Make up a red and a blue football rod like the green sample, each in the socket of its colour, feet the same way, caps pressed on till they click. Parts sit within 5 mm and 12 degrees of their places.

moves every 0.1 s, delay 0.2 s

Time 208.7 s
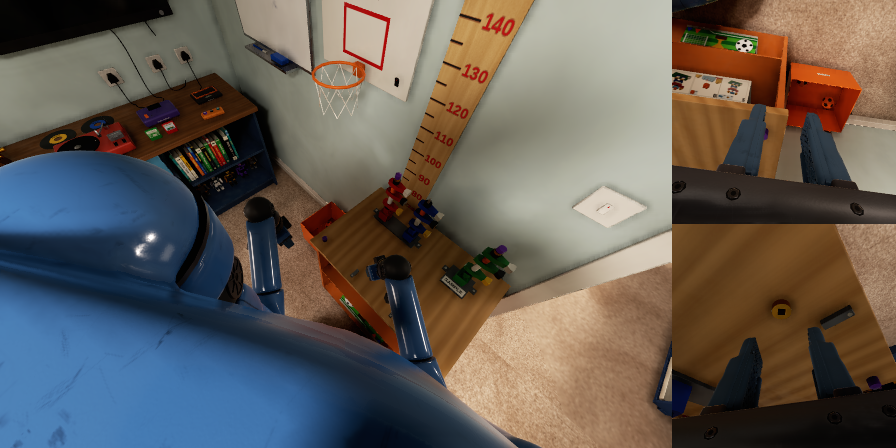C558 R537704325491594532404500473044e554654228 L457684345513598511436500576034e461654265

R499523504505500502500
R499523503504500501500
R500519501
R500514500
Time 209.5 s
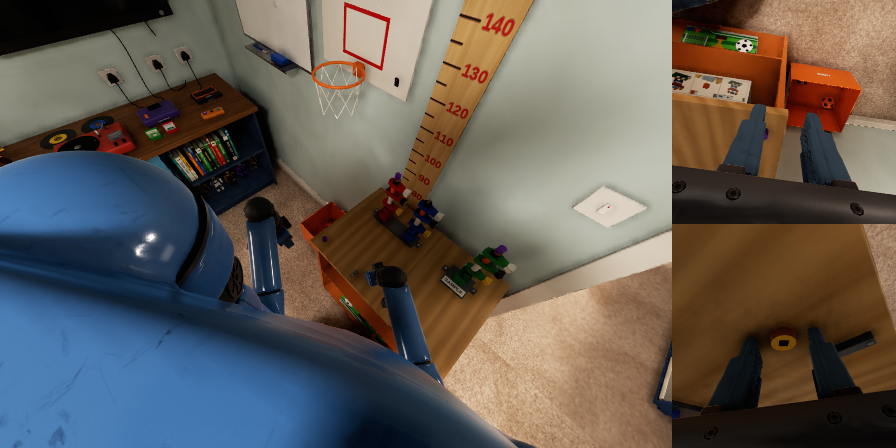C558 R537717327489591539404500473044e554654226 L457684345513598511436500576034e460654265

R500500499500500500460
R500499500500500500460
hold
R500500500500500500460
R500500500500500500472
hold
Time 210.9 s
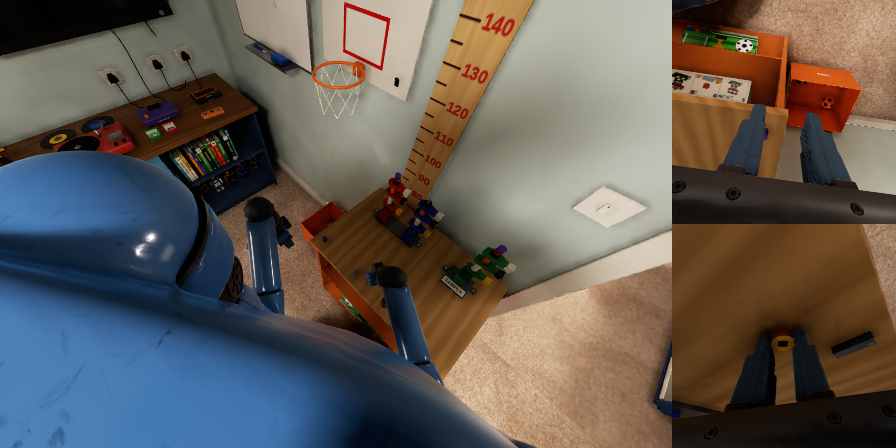C558 R537717327489592539404500473020e554654226 L457684345513598511436500576034e460654265

R509460522498491501500
R513458528497488501500
R515458528497487500500
R517458525498486500500
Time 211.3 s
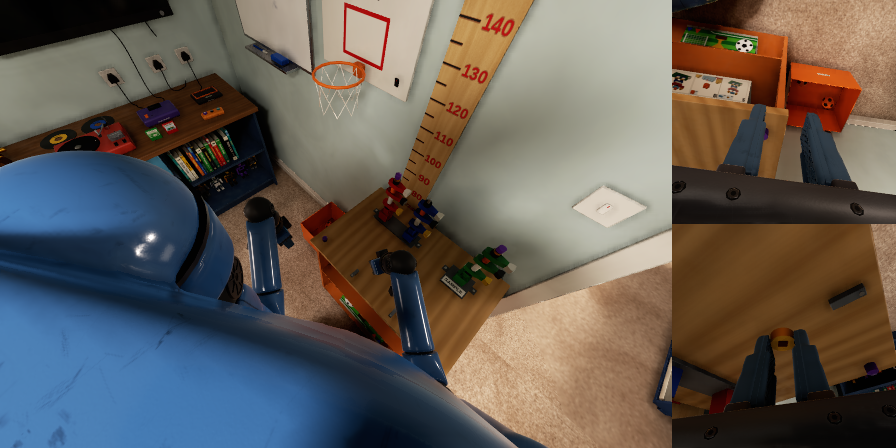C558 R539700334485592536407499464020e554653231 L457684345513598511436500576034e461654265

R518457522499485501500
R519456520500484501500
R521457519501484501500
R524458519501485500500
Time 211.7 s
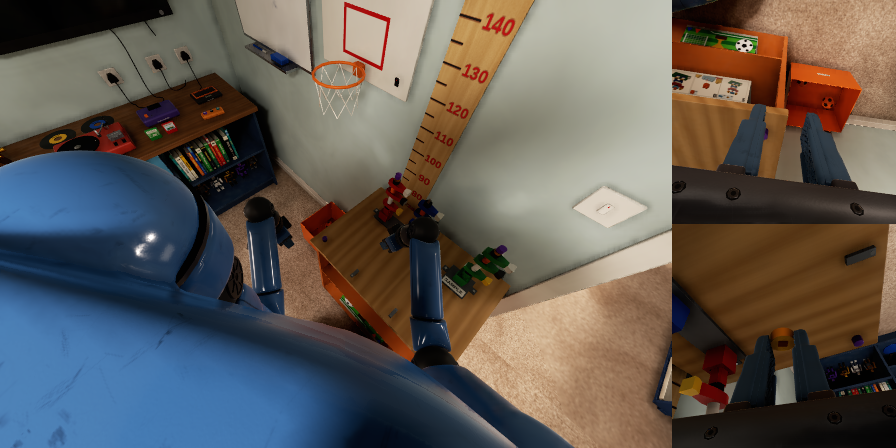C558 R547682344477593530417497444020e556649248 L457684345513598511436500576034e461654265

R525458519501486500500
R526459519501487500500
R528461519502488500500
R530464522502490500500
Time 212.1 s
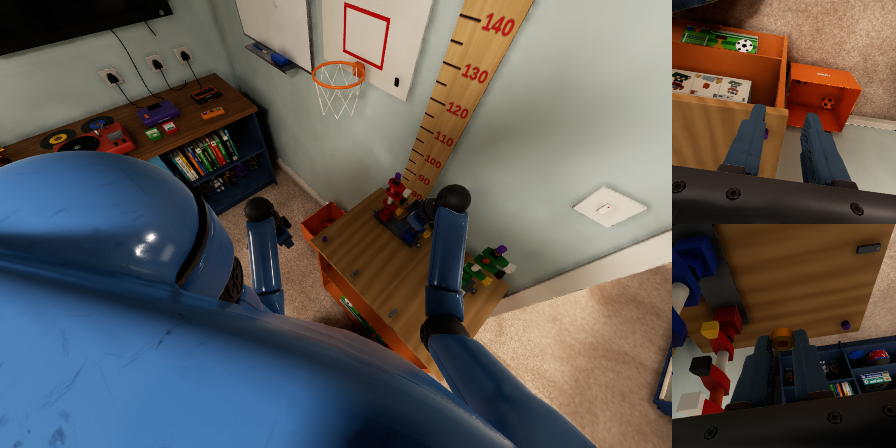C558 R557663353470592525432498427020e562642264 L457684345513598511436500576034e460654265

R531467525501493500500
R531471525501495500500
R529478523501497500500
R521490517501498499500
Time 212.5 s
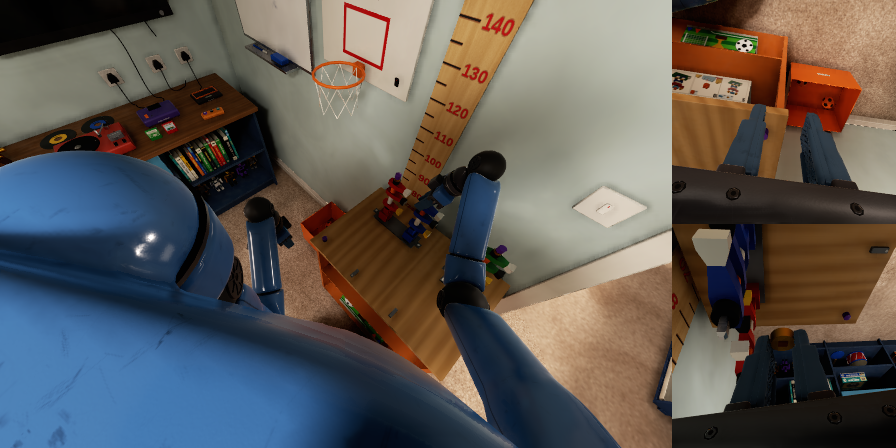C558 R571647363466592522443499418020e571630279 L457684345513598511436500576034e460654265

R514500510501499499500
R507503504501499500500
hold
hold
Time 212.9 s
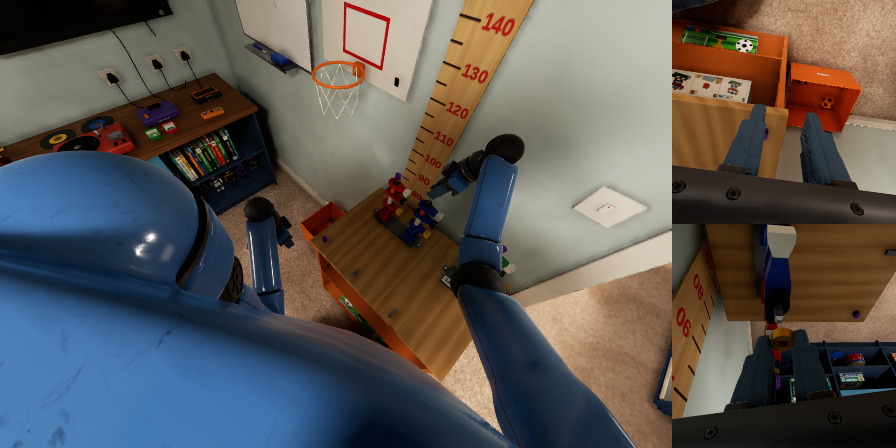C558 R579644370466591522445500416020e576621286 L457684345513598511436500576034e460654265

R499500500
hold
hold
R500506500
R500512500
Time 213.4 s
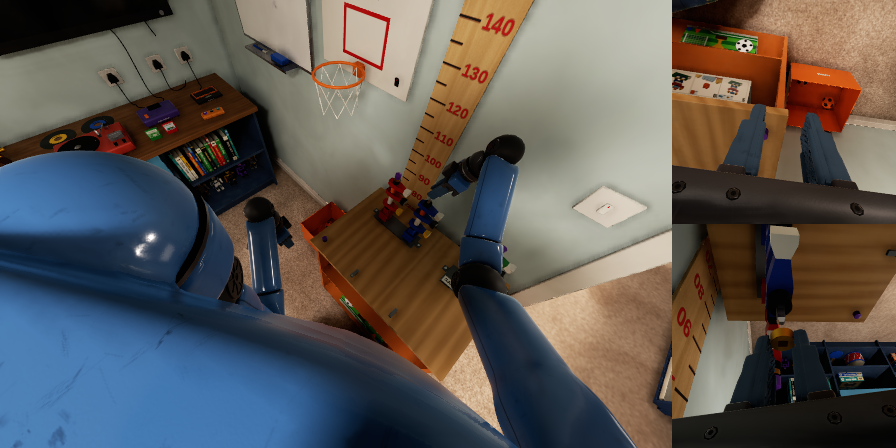C558 R579644370466591522446500416020e577620286 L457684345513598511436500576034e460654265

R500516499
R500516500
R500510500
hold
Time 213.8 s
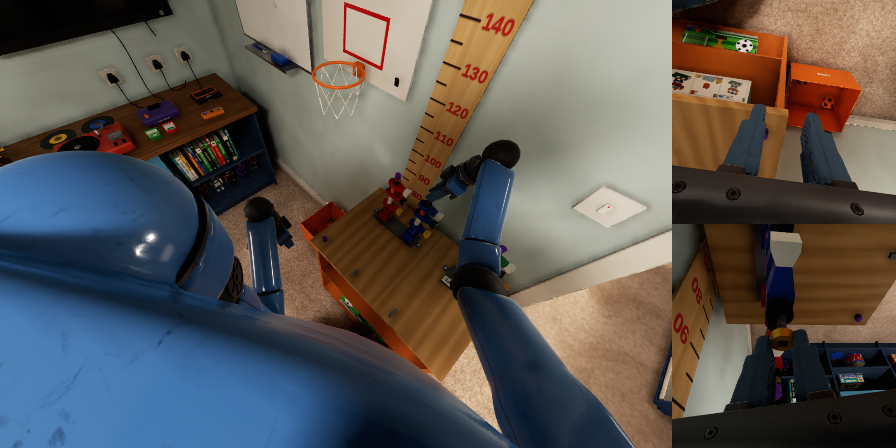C558 R579649370466591522446500416020e576622285 L457684345513598511436500576034e460654265

hold
hold
R500502500
R500504500500500500516
R500505500
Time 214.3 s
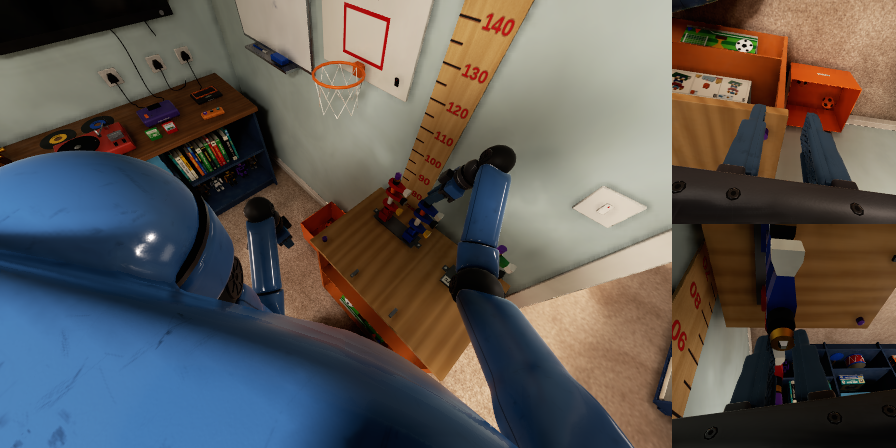C558 R579652370466591522446500416020e576623284 L457684345513598511436500576034e460654265

R500504499
R500502499
R500500500
hold
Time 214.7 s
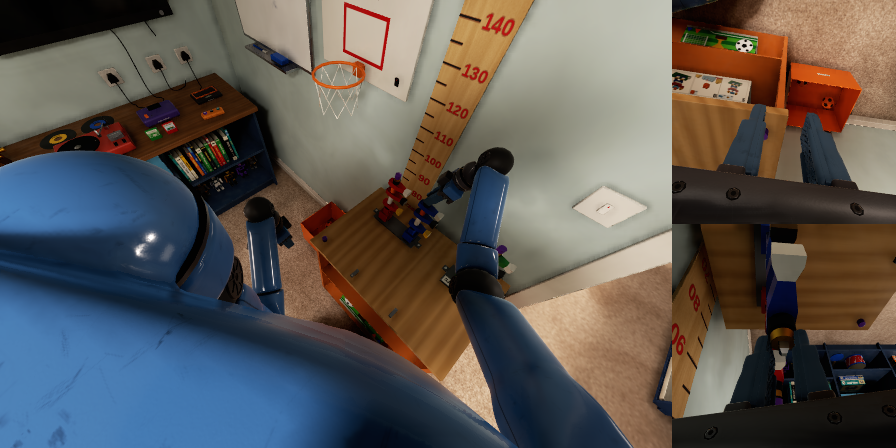C558 R579654370466591522446500416020e576623284 L457684345513598511436500576034e460654265

hold
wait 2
R510496493 L508504508500500500510
R520493485500501500500 L518509518
R526499474500504499500 L528512524501499499500
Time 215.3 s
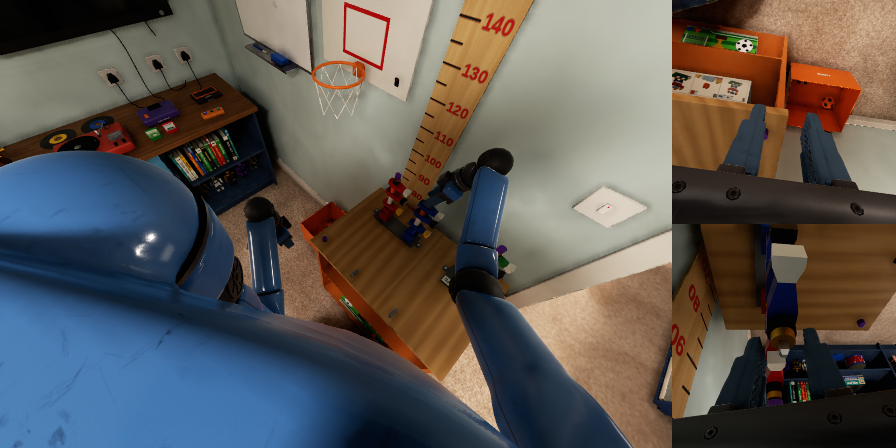C558 R579654370466591522446500416036e576623284 L457684345513598511436500576034e460654265

R525506465500508498500 L535515527
R520512458501511498500 L539517527501499499500
R513514454501513498500 L540518524
R508514451501514498500 L538518519502500499500
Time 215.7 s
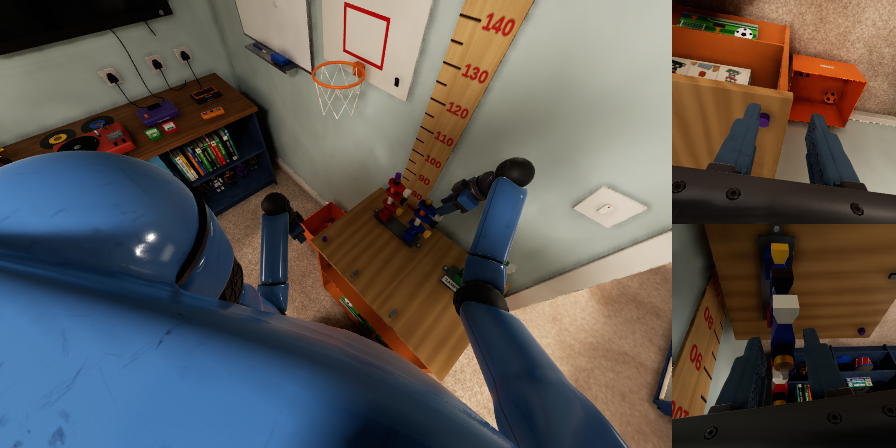C558 R589654359469592525440501420036e579629276 L468690355514598512435500576044e460654271

R506512451501514498500 L534517515502500498500
R508511451500514498500 L524516510
R512511452499515498500 L514514505
R516512452498515499500 L507508502
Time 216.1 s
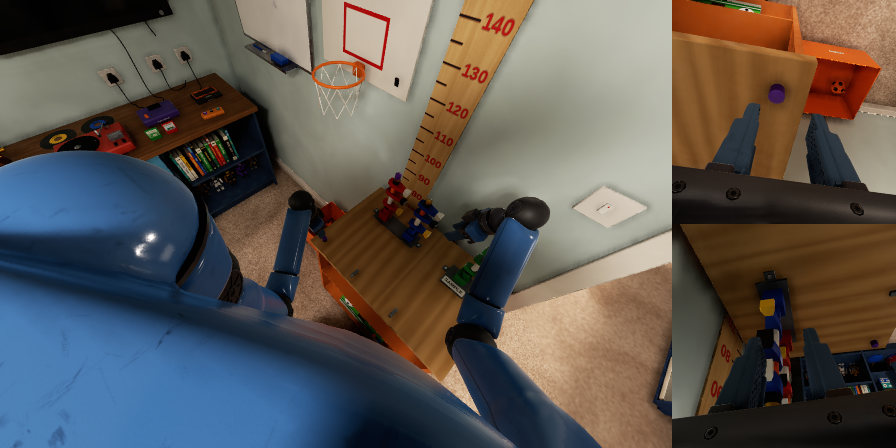C558 R594659338478592532425505434036e575643257 L485698364515598513434500575044e462653279

R519513453498514499500
R520513453497514499500 L500500500
R521514453496515499500
R521515454496515499500
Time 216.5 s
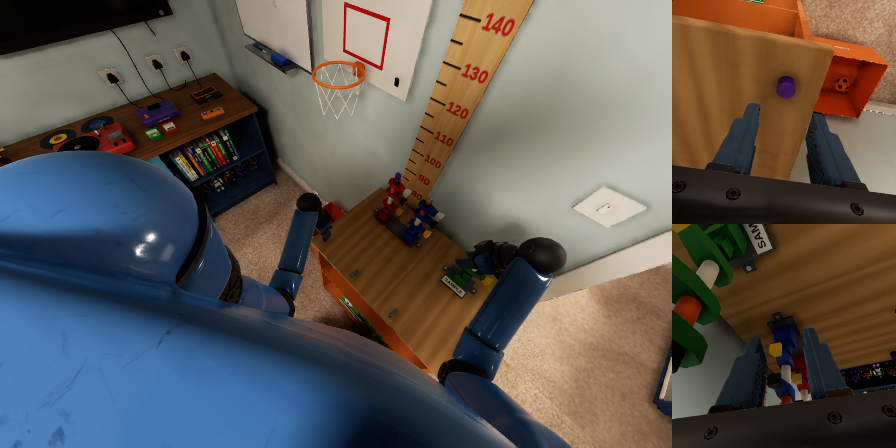C558 R601664317487593535412506452036e569650240 L489702366516598514434500575044e462653280

R520515454495514500500
R519516453495514500500
R518516452495515500500
R516517452494515501500
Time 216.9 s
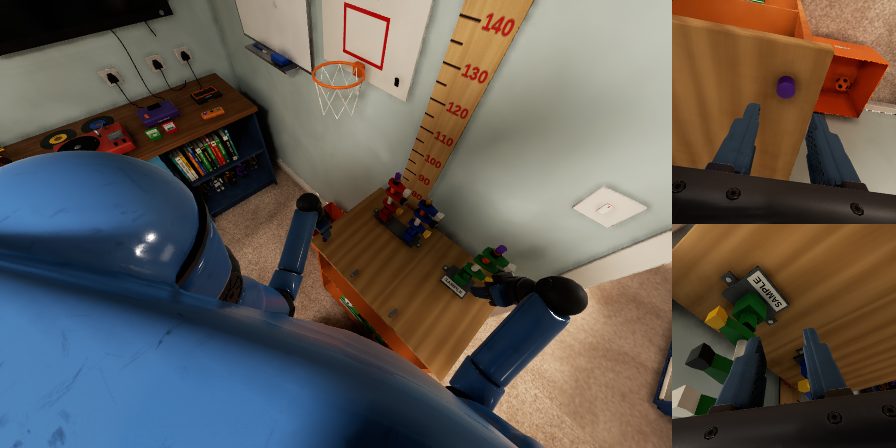C558 R610671296496595531404505473036e564653228 L489702366516598514434500575044e462653280

R514517453494514501500
R511517455494513501500
R508515458494512501500
R505512467495510501500
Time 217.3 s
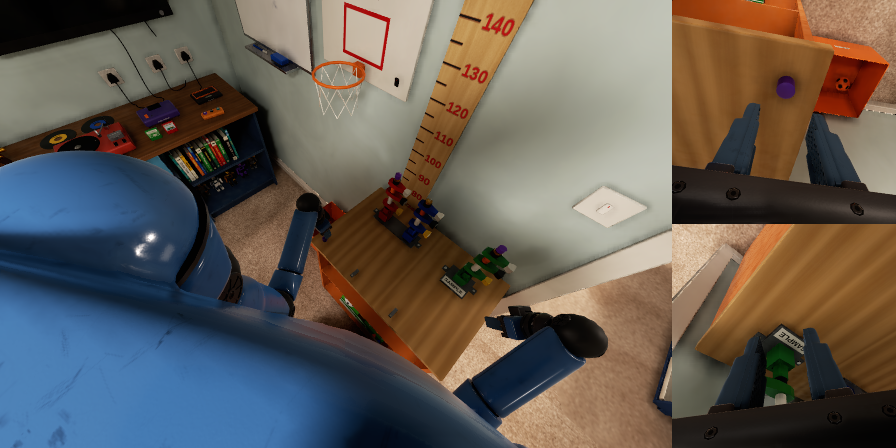C558 R617678275501597525400502494036e557654220 L489702366516598514434500575044e462653280

R503509477497507501500
R501505488498503501500
hold
hold
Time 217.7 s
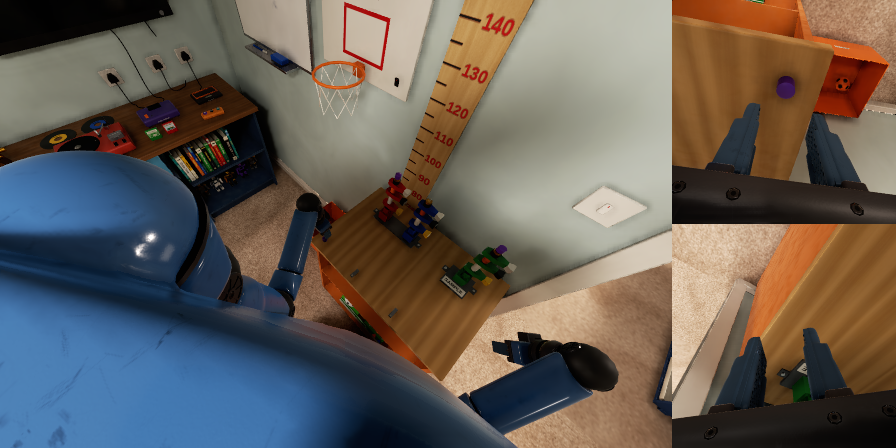C558 R620684261502598518400500509036e551654217 L489702366516598514434500575044e462653280

hold
R500500500
L500506500
L501518501
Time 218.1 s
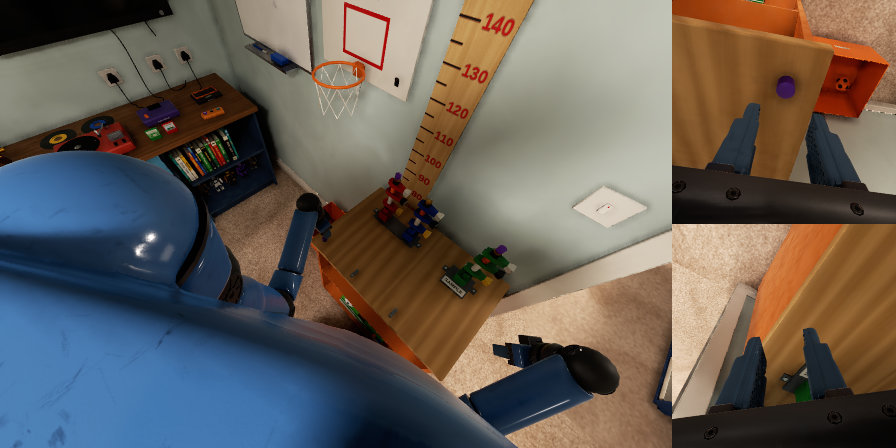C558 R620684260501598517400500510036e551654217 L489702366516598514434500575044e462653280

L502527502
L502529502
L501526501
L500519499
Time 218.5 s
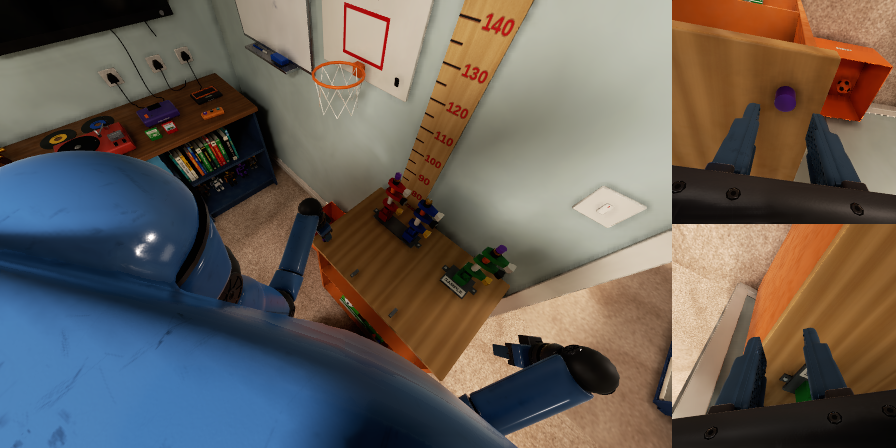C558 R620684260502598517400500510036e551654217 L490711366516598514434500575044e462653280

L500511499
L500505499
hold
hold
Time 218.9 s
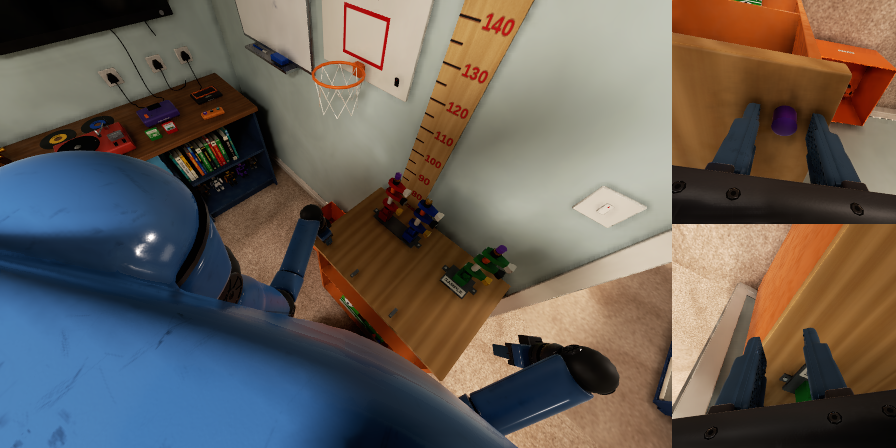C558 R620684260502598517400500510036e551654217 L490718366516598514434500575044e463653281

L500499500500500500460
L500499500500500500460
L500500500500500500460
hold
L500500500500500500464
hold
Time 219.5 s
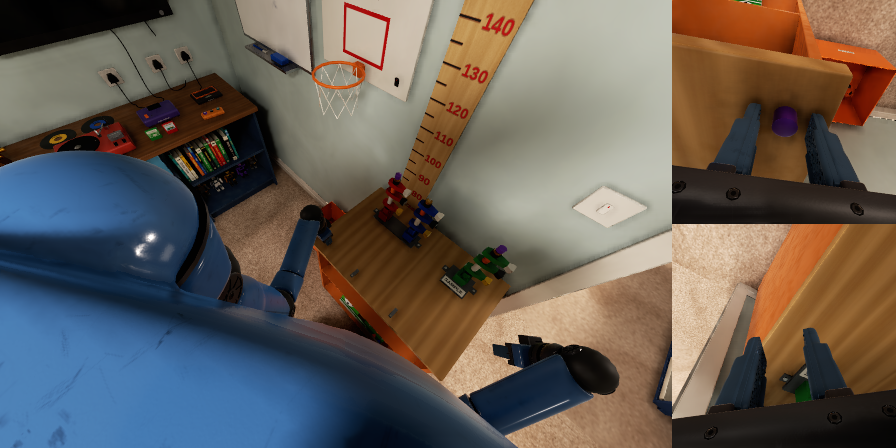C558 R620684260502598517400500510036e551654217 L490718366516598514434500575036e462653281

hold
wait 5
L500487500
L502474501
L513467505
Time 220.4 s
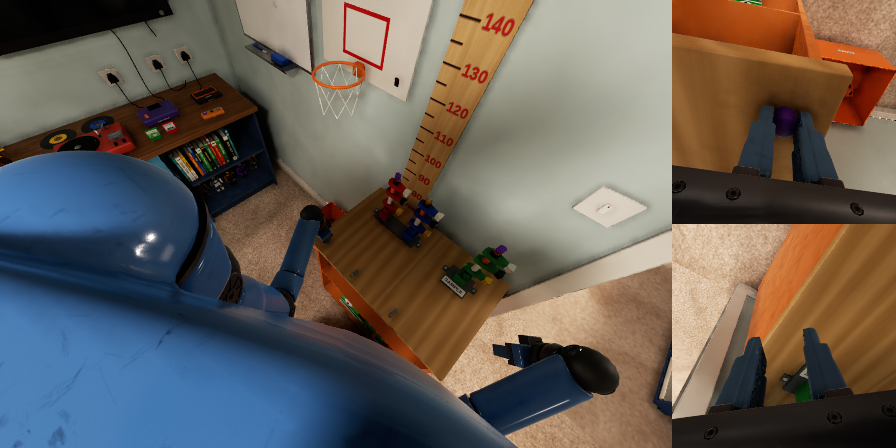C558 R620684260502598517400500510036e551654217 L490718366516598514434500575021e463653281

L526464509
L534464510499501501500
L537466510
L539467507
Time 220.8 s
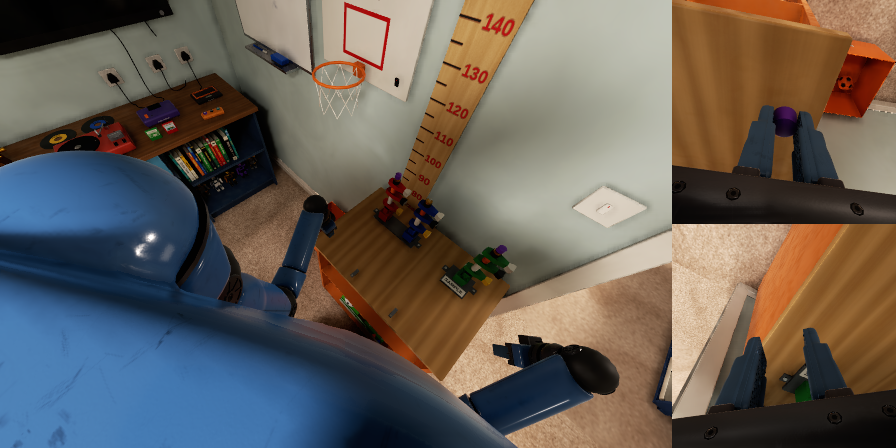C558 R620684260502598517400500510036e551654217 L496705368516598514434500575021e464653284

L539467504
L539467501
L540467500
L540467499
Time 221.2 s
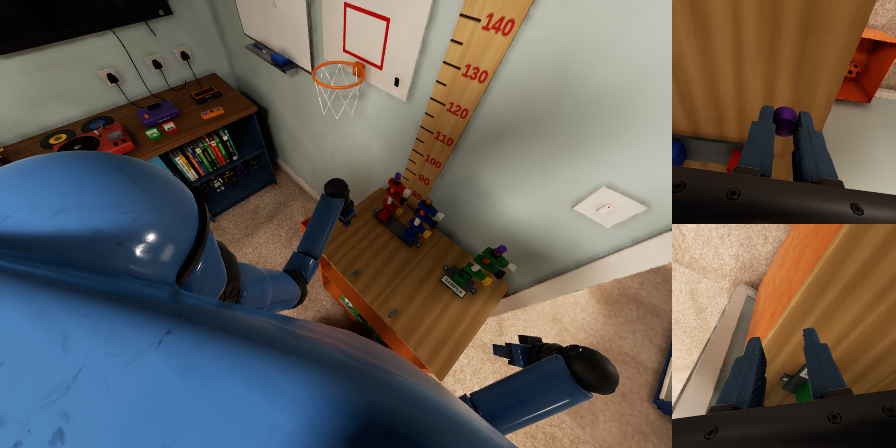C558 R620684260502599517400500510036e551654217 L512690371515598513435499576021e471650293

L540468498
L541469498
L541469497
L542470497500499500500
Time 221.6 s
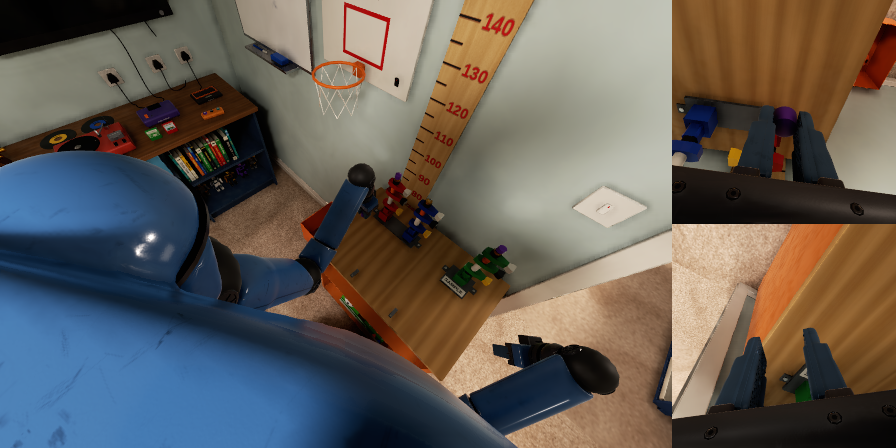C558 R620684260502598517400500510036e551654217 L530675371515598513435500576021e480646301

L542470498
L543470499
L543472500
L543472501500499499500
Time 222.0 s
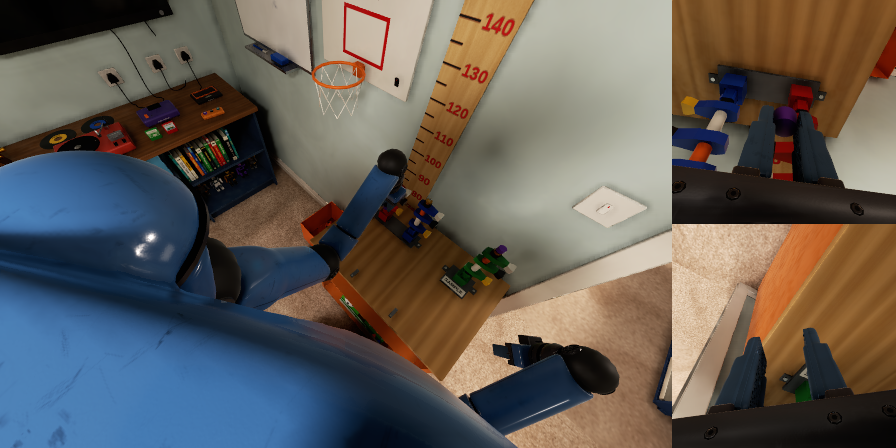C558 R620684260502598517400500510036e551654217 L549662370514598513434499575021e493638308

L543472501
L541475499
L536480497
L527490497
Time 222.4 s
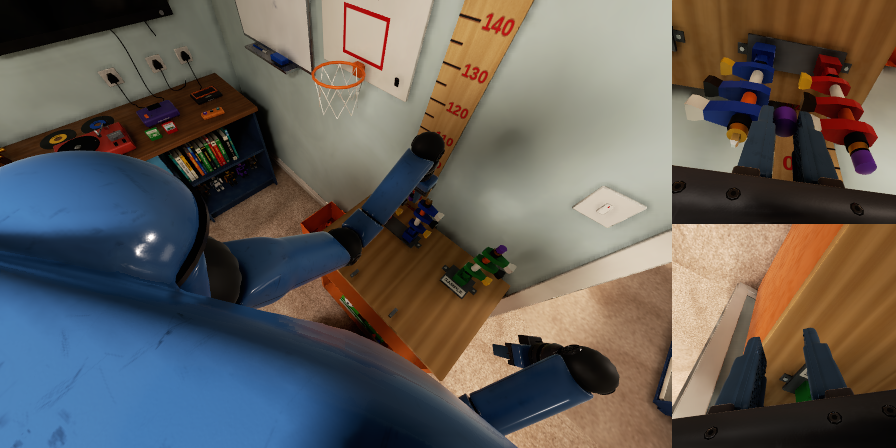C558 R620684260502599517400500510036e551654217 L568650370515598513433500575021e507627313

L517499497501500499500
L508502499
L502501500
hold
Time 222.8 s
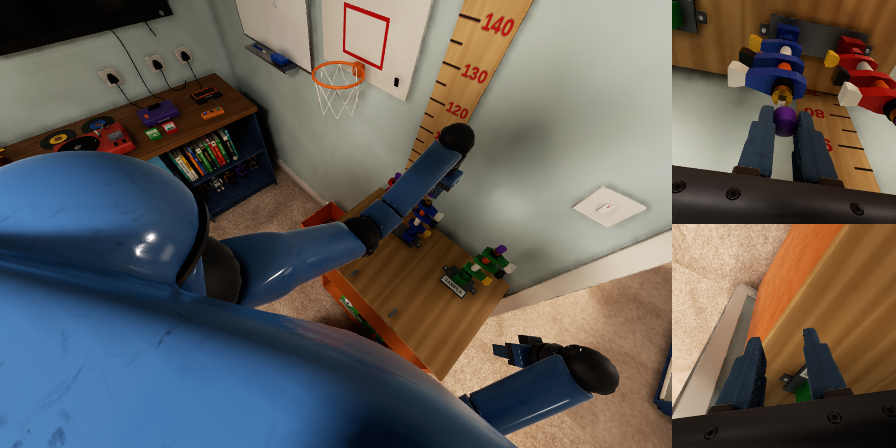C558 R620684260501598517400500510036e551654217 L580645369515598514433500575021e515619315

hold
L500506500
L499512500
L499514499
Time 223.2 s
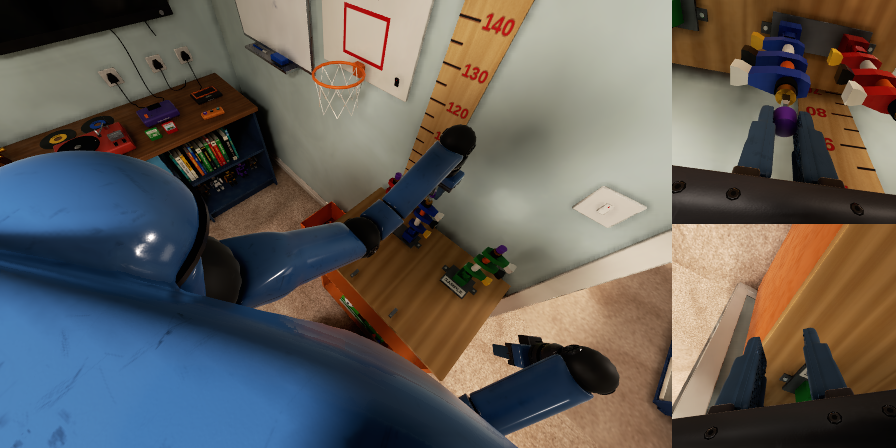C558 R620684260502598517400500510036e551654217 L581645369515598514433500575021e515619314

L499514500
L500509500
L500502500
hold
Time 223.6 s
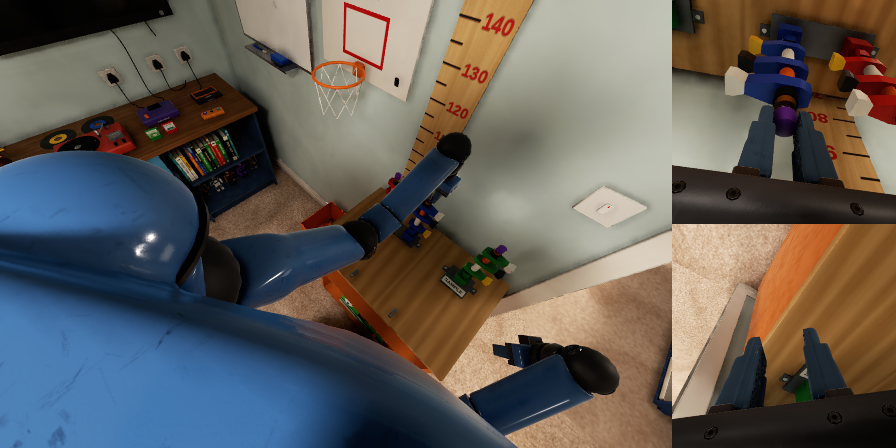C558 R620684260501598517400500510036e551654217 L581651369515598514433500575021e514621313

hold
L500504500
L500509500
L499512499
L499515500
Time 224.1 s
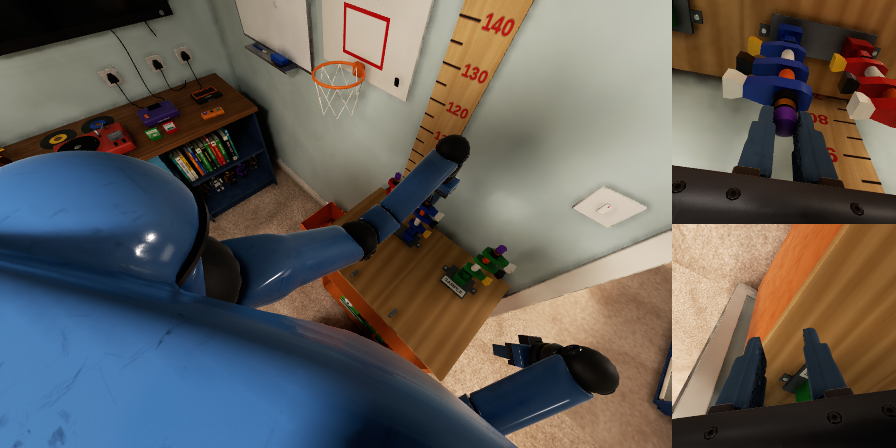C558 R620684260501598517400500510036e551654217 L581652369516598514433500575021e514621313

hold
hold
L499507500
L499501500
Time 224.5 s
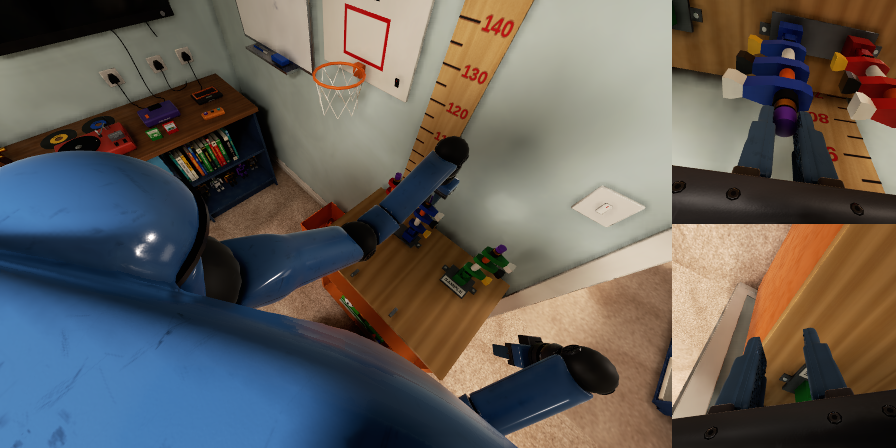C558 R620684260502598518400500510036e552654218 L582652370516597515433500575021e514622314

L500497500
L499494500
hold
L499495499
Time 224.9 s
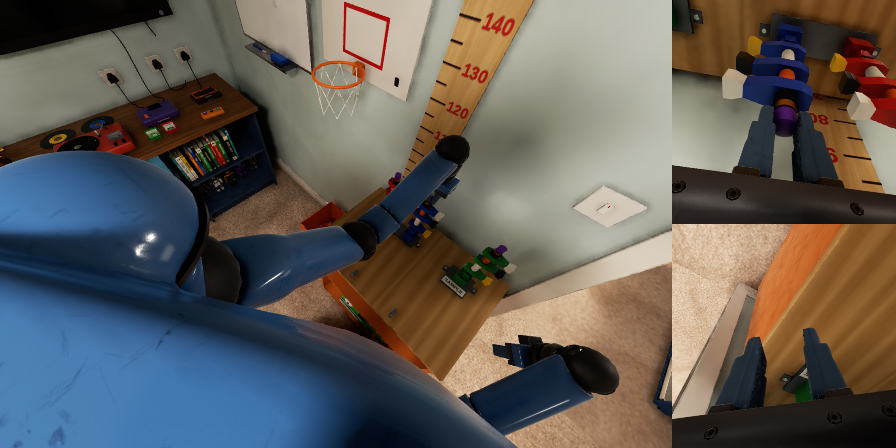C558 R620684259501599517400500510036e551654217 L581652369516598514433500575021e513622313

hold
hold
hold
L500502500
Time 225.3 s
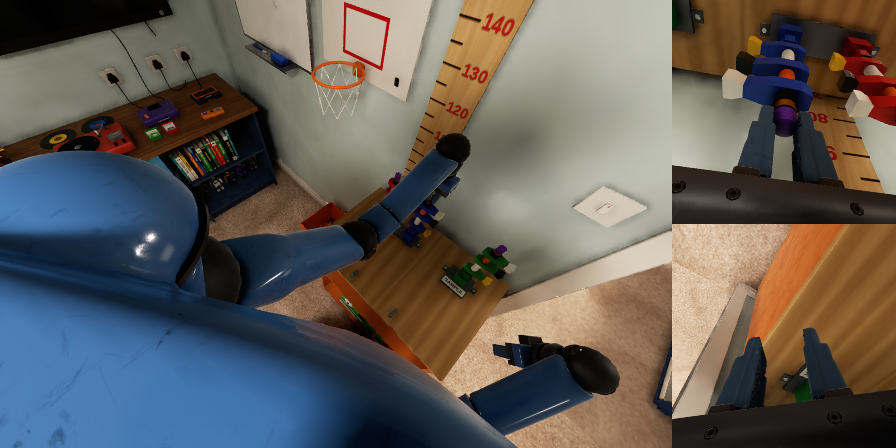C558 R620684260502598517400500510036e551654217 L581651369516598514433500575021e514621314

L500505499499500500515
L499503499
hold
hold
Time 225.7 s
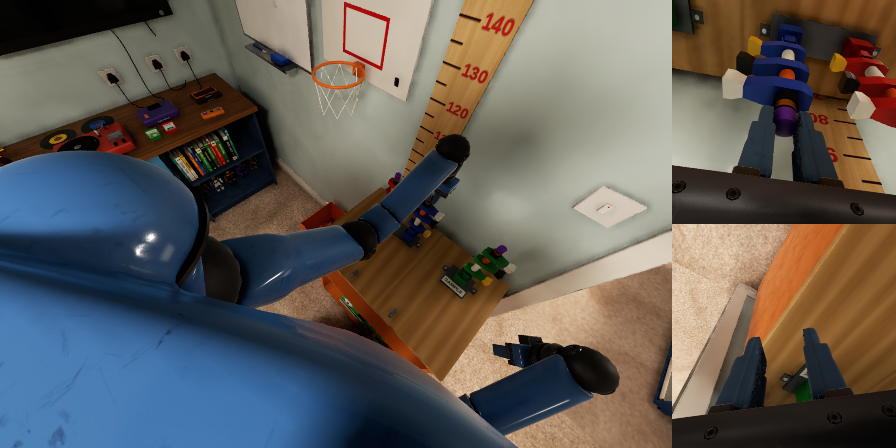C558 R620684260501599517400500510036e551654217 L581652369516598514433500575021e513621313

hold
hold
hold
hold
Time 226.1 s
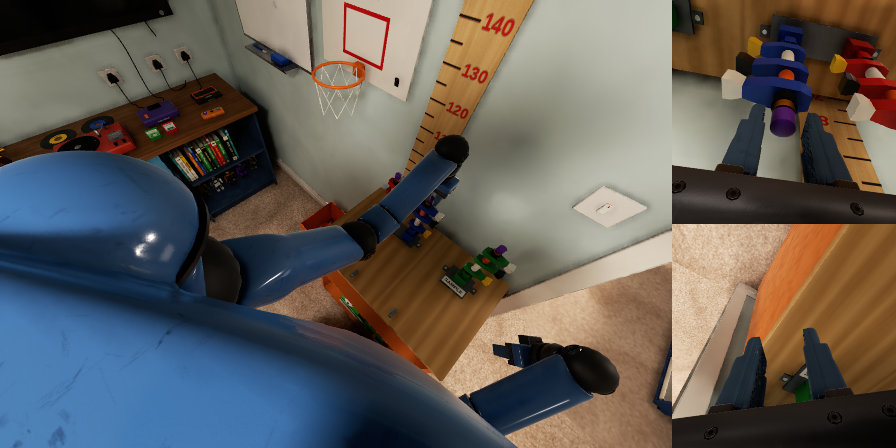C558 R620684260502598517400500510036e551654217 L581652369516598514433500575036e514622313

L490496491
L479493485
L467500491500500501500
L458508503
L453515512500500501500
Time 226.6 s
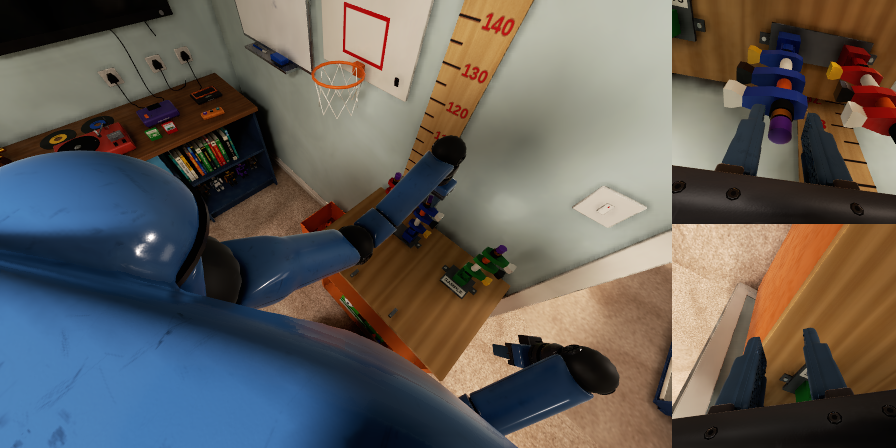C558 R620684260501599517400500510036e551654217 L576650366516598514433500575036e511625311

L452518517
L451519517499500502500
L451518514
L451518510
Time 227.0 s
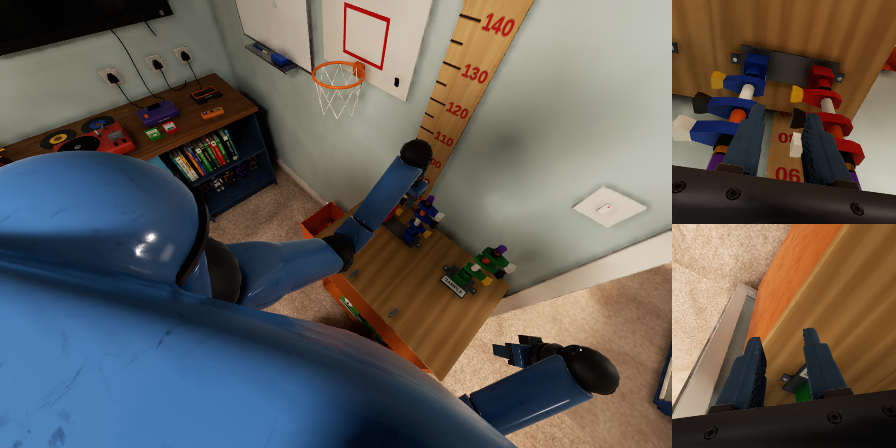C558 R620684260501598517400500510036e551654217 L557656370515598514434500575036e499634310

L450518508500501501500
L449517506
L448517503499500501500
L448517500
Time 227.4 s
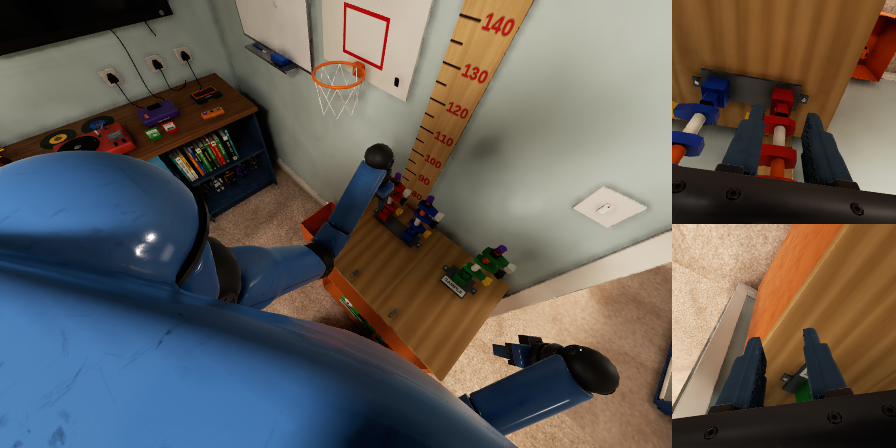C558 R620684260501598517400500510036e551654217 L535664375513598513434499575036e486641308

L449516497
L449515493500500501500
L449514490
L449513487499501501500
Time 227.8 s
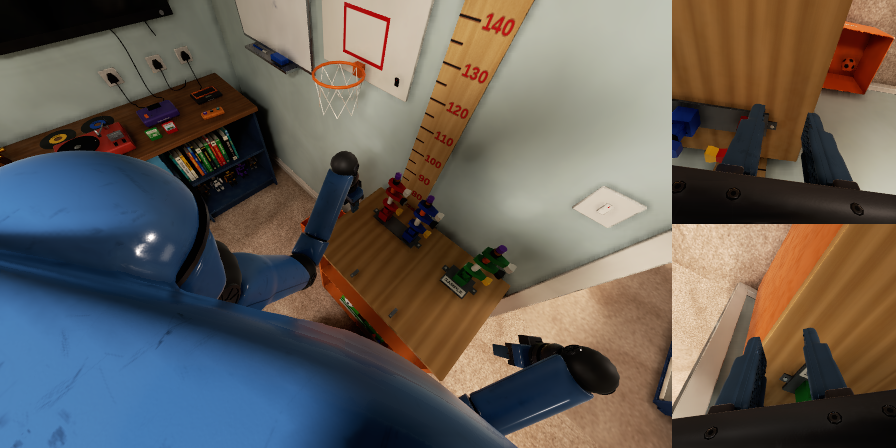C558 R620684260501598517400500510036e551654217 L512672375513598512434500575036e474647302

L450513484
L452512481
L453511477
L455510473
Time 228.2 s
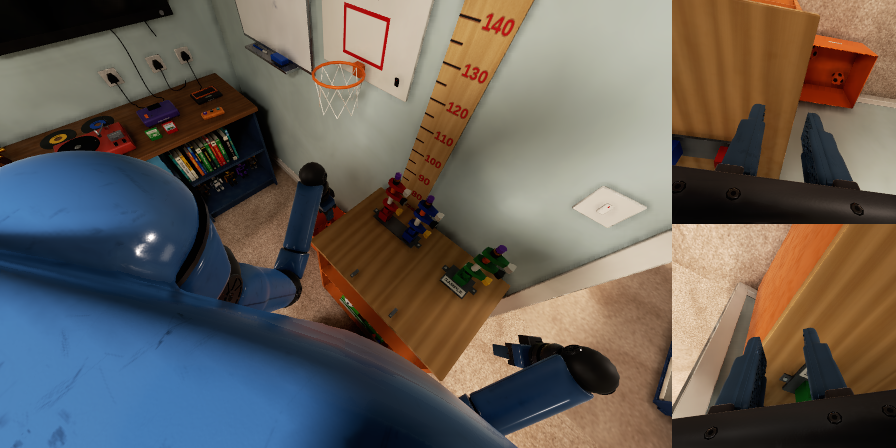C558 R620684260501598517400500510036e551654217 L489678369512599511435500576036e465651291

R500500500500500500540 L457509470500500500540
R500500500500500500540 L461507469500500500540
R500499500500500500540 L466506469500500500540
R500499500500500500540 L475504474500500500540
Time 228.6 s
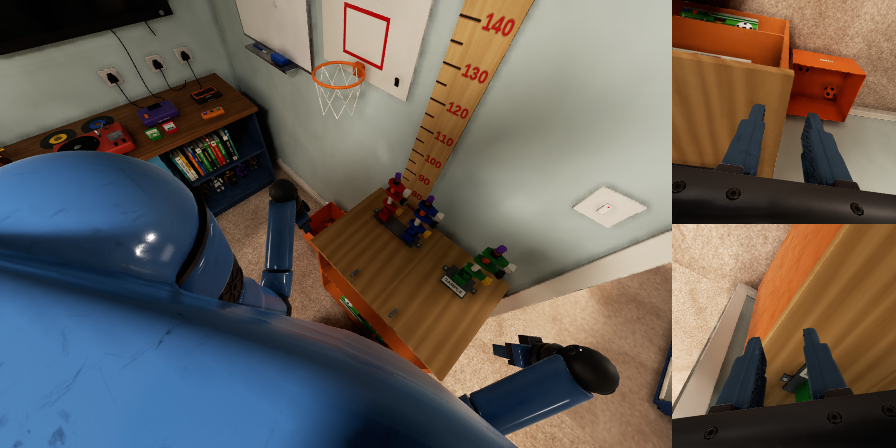C558 R620684260501598517400500510036e551654217 L469682358513599511435500576036e460654277

R501500500500500500538 L483502480500500500540
L491501489500500501528
R500500500
hold
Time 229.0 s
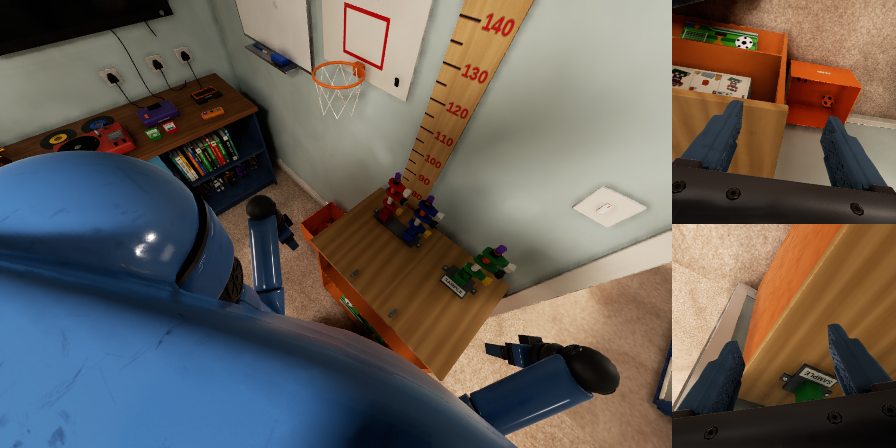C558 R620684260501598517400500510085e552654217 L458684346514598512435500576080e460654265

hold
hold
hold
hold
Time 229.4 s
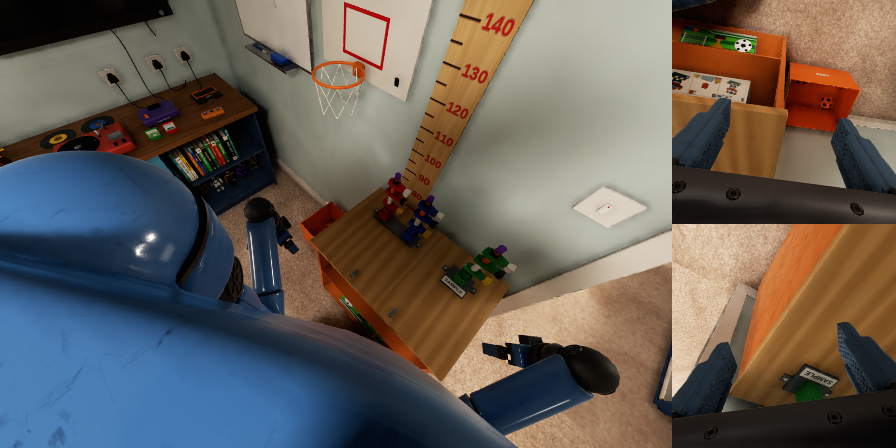C558 R620684260501598517400500510094e551654217 L457684345513599512435500576094e461654264

hold
hold
hold
hold
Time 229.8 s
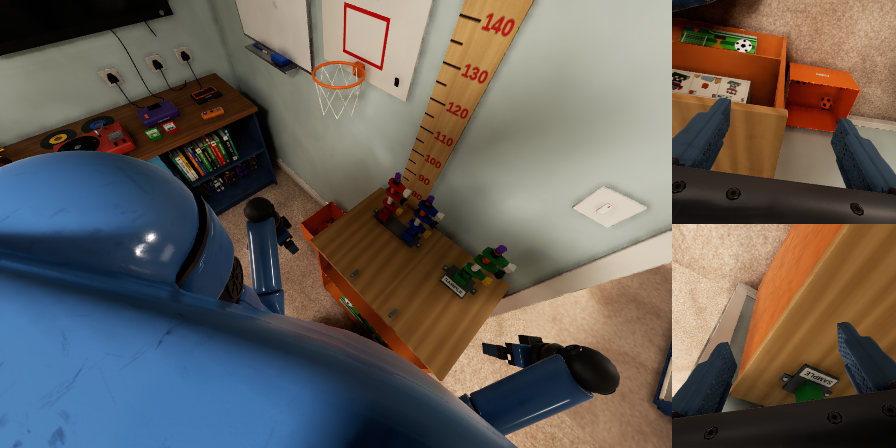C558 R620684260501598517400500510094e551654217 L457684345513599511435500576094e460654264

hold
hold
hold
hold
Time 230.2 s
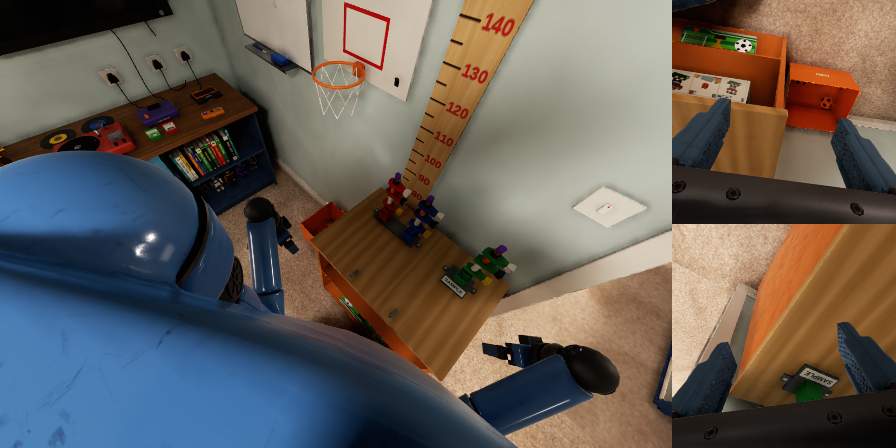C558 R620684260501598517400500510094e551654217 L457684345513599511435500576094e461654264

done
